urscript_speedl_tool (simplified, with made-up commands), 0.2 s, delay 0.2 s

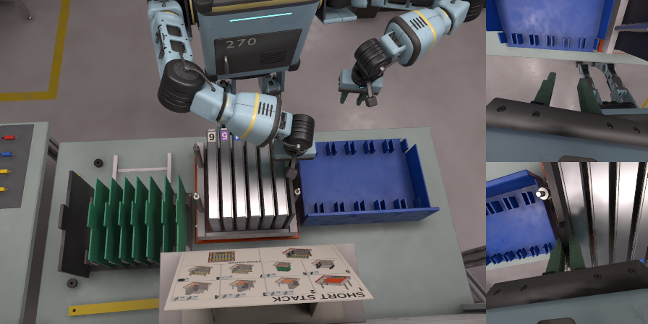R 149 1076 424, 0 100 0, -100 0 -5, 10. L 336 1020 606, 0 100 0, -99 0 11, 39. Base. Camera 2119, 1 93 37, 100 -1 0

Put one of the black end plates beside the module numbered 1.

right: speedl(in_tool([0.001, 0.001, 0.043, 0.00, 0.00, 0.00]), a=5)
right: rq_move(255)
left: speedl(in_tool([0.000, 0.000, 0.000, 0.00, 0.00, 0.00]), a=5)
left: rq_move(165)
set_base([0.000, 0.000, 0.00])
